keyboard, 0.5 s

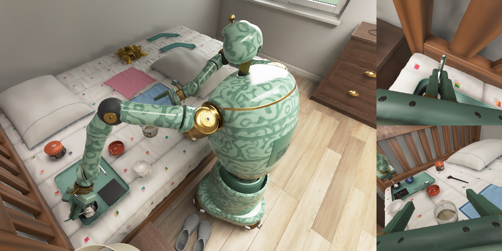R -149 712 744, -90 32 -31, -32 0 95, 110. L -450 827 208, -35 71 -61, -87 0 50, 7. Base. Camera 923, 2 76 65, 100 -2 0

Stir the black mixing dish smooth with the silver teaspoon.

L> d24 r10 w14 i3 q1 l2 x7
